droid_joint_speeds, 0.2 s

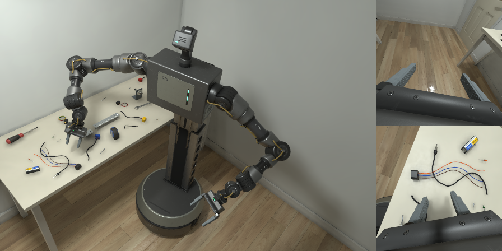R joints 53 69 -78 111 -58 -36 -82, 451 -465 110, 33 -10 -94, 34 -92 22, 54. L joints -9 63 -21 109 -17 -6 -127, 467 371 122, 68 -47 -55, -55 -83 3, 110. Torso joints 861. Base. Camera 1234 552 1404, -69 -28 -67, -47 87 12

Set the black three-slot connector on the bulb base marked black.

[-0.07, -0.12, 0.02, -0.33, 0.45, 0.41, -1.01, 0.51, 0.00, 0.00, 0.00, 0.00, 0.00, 0.00, 0.00, 0.00, 0.000, 0.000, 0.000, 0.00]
